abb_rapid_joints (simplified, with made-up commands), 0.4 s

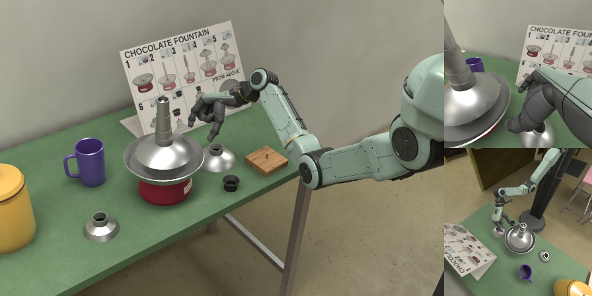R joints 16 39 72 35 -79 -3, 796 -30 169, 0 51 -86, 100 1 1, 51, tips 20 8 149, 19 104 150, 8 53 89, -14 49 79. Torso joints 741. Camera -256 853 1128, 59 -54 -60, -65 -76 5
MoveAbsJ [15.7,38.7,72.4,35.3,-79.0,-2.7], v10, fine, tool0;
g_MoveTo 51.2;
Set_thumb [19.6,8.0,148.7];
Set_index [19.3,104.1,150.4];
Set_middle [7.8,52.5,89.3];
Set_ring [-13.6,48.7,79.4];
Set_torso [741.4];

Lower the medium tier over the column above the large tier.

MoveAbsJ [21.3,42.6,55.7,38.9,-72.0,-14.5], v300, fine, tool0;
g_MoveTo 51.1;
Set_thumb [19.9,7.7,148.6];
Set_index [19.4,104.5,150.4];
Set_middle [7.8,52.7,88.8];
Set_ring [-13.7,48.7,79.5];
